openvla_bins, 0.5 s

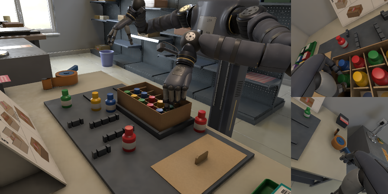R -131 -292 1120, -3 91 41, -91 15 -38, 96, tips 15 -12 123, 21 106 124, 4 106 125, -13 107 122, -28 104 102. L 81 31 673, -3 91 40, 49 -34 80, 9, tips 16 -30 124, 16 -62 125, 7 -45 62, -10 -43 56, -22 -41 51. Base. Camera 386, 3 -91 -41

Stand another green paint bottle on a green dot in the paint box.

128 128 128 128 128 128 255 128 128 128 128 128 128 128 128 128 128 128 128 128 128 128 126 115 119 129 129 130 47 127 141 130 127 114 131 128 128 129 128 128 128 128 128 128 128 128 128
